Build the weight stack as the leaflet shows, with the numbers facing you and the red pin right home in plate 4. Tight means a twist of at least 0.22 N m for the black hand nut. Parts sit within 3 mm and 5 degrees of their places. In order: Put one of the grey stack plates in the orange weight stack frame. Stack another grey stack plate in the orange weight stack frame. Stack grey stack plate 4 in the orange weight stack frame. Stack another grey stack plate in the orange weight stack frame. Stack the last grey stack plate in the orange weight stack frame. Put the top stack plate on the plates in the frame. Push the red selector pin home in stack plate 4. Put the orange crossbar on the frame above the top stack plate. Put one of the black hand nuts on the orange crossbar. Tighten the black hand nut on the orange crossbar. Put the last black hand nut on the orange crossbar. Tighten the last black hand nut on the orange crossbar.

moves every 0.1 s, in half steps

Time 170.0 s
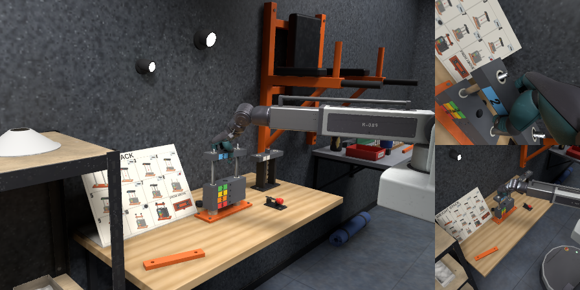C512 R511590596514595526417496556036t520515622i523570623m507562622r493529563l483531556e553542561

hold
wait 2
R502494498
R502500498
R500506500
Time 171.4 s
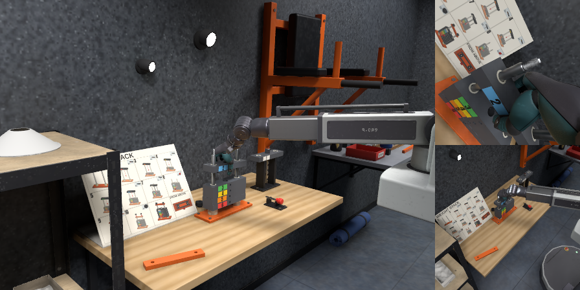C512 R511603596514595527417496556036t520515622i524570623m507563622r493529563l483531556e552553561

R502512498
R502508498
R500504498
R500498500
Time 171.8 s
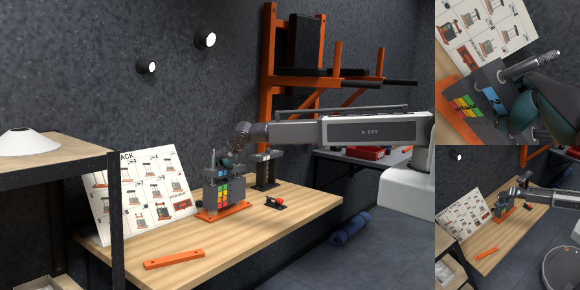C512 R511607596514595527418497556036t520515622i524570623m507562622r493529563l483531556e552556561

R502496500
R502494498
Ri498479495m498485493
R500490498
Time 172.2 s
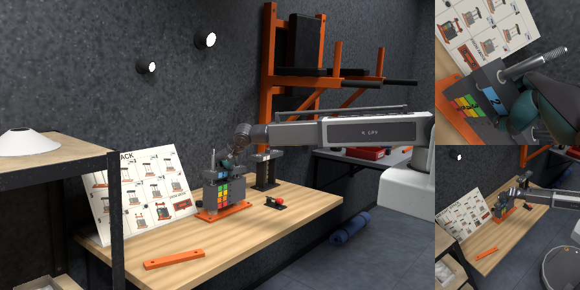C512 R511609596514595527417497556036t520515622i524570623m507563622r493529563l483531556e552557561

hold
hold
R502496500500498500500t499522496i498484497m500488495
Rt500508499i499495499m500496498
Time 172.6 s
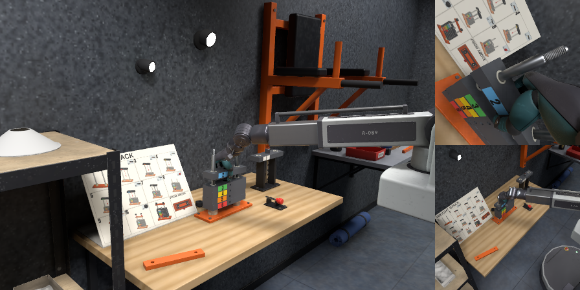C512 R511609596514595527417496556036t520515622i524570623m505563622r493529563l483531556e552558561

Rt500499500i500499500m500501500
Ri501500500
Rt500499500i500499500
R502498500t499500500i500499500m500499499
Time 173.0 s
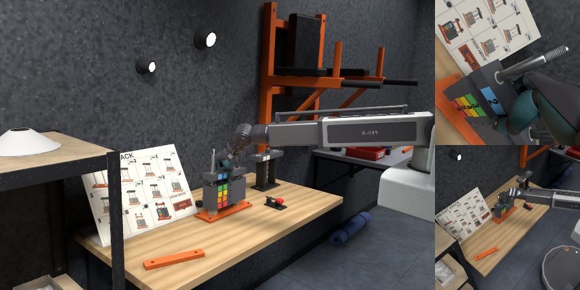C512 R511609596514595527417497556048t523509623i525574623m505570625r493529563l483531556e552558561

Rt497502499i499500500m500496498
R502494502t494501498i499505499m500502497r500500503l500500502
Rt492498498i499510499m500510497r499501507l500499506
Rt491499498i499511499m500514498r499500505l500500510
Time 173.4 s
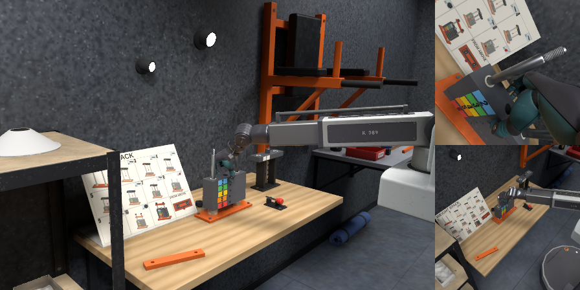C512 R511608596514595527417496556056t519506622i523580623m505574622r492529566l483531559e553557561

Rt493499499i500505500r499502509l500500505
Rt495500499i501500500m501505501l500501507
R502500500t496501500m501500501r499502506l500501506
R504500500t498501500r500501503l500501506
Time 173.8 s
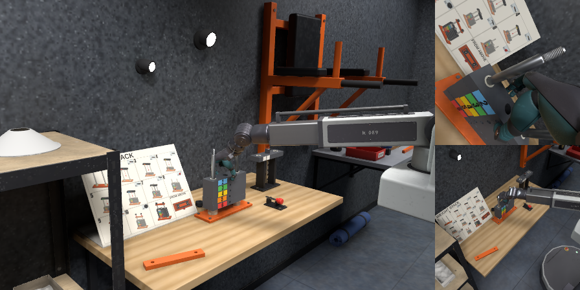C512 R511608596514595527417496556065t512504621i524584623m506585622r491531576l482531567e553557561

R504500500i500499500r500501502l500501502
R504500500t503501501l500501502
hold
R504502500t503502501
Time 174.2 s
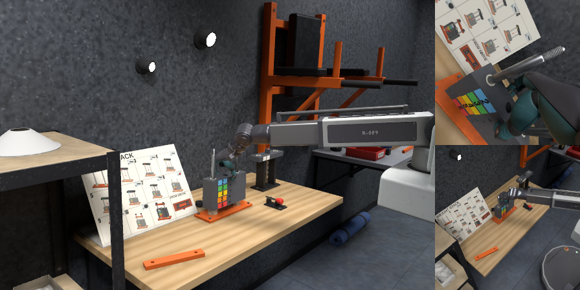C512 R512609595514595527417496556063t513506622i524584623m506584623r491532578l482532570e553557560

Rt502502500
R504500500t501503500
R504500500t501503500
Rt500503500
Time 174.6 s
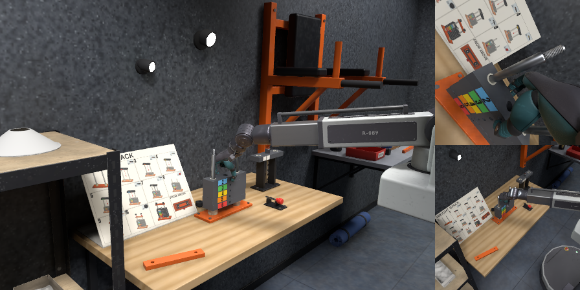C512 R513609595514595527417496556060t515509622i524584623m506584623r491532578l482532570e554558560

R502502500t500503500
R504502498
hold
R504502500
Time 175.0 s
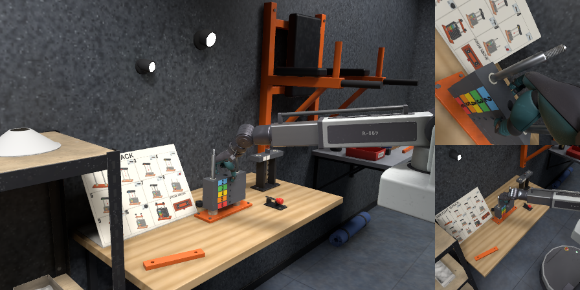C512 R513609594514595527417496556059t515511622i524586622m506584623r491532578l482532570e554558559

Ri499496501
R502502500
Ri499494501
Ri500493501
Ri500492500
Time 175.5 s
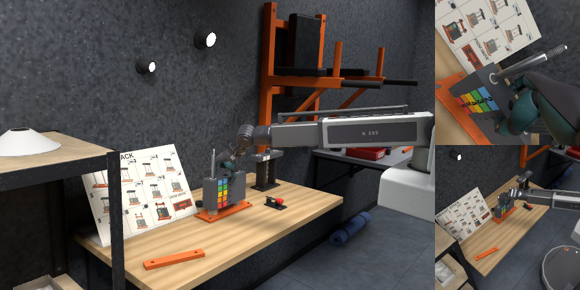C512 R513609594514595527417496556059t515511622i523588623m506584623r491532578l482532570e554558559

Ri501491500
Ri501490500
R500498502500500500500i501491500
Ri500491500
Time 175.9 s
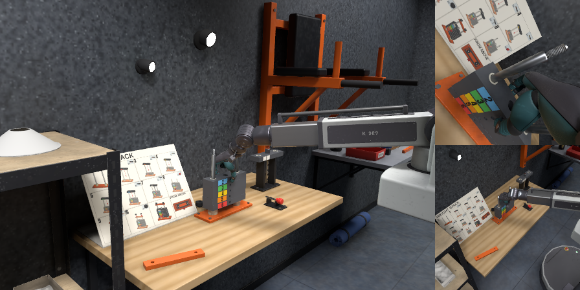C512 R513609594514595527417496556058t515511622i524585623m506584623r491532578l482532570e554558559

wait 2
Rt500499500m500501500
R504500500t500496500i500497501m500504500
R506500498t500493500i500501501m500507500
Ri500502500
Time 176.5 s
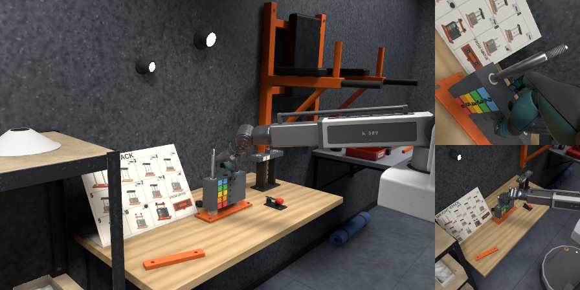C512 R513609594514595527417496556064t515508622i524587623m507587623r491532578l482532570e554558559

R504500500i499500500
Ri500498500
Ri500498500
R502498502
R502496502i500498500
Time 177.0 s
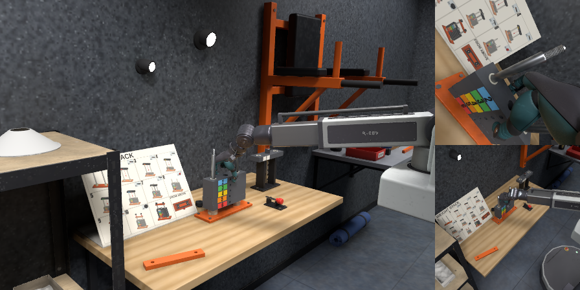C512 R513609594514595527417496556071t515504622i523590623m507591623r491532578l482532570e554558559

R502494502
R502492502
R502482502
R502470502i500499500
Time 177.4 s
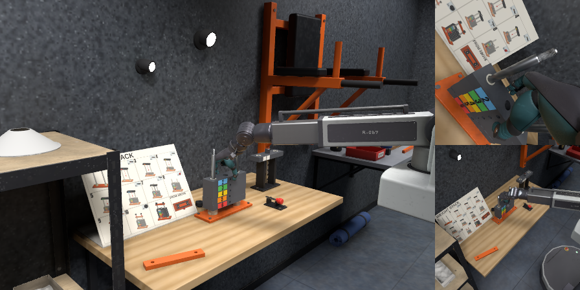C512 R513606594514595527417496556070t515504622i523589623m507591623r491532578l482532570e555556559

R502454502i500501500
R500444504i500502500
R500444504
R500450502
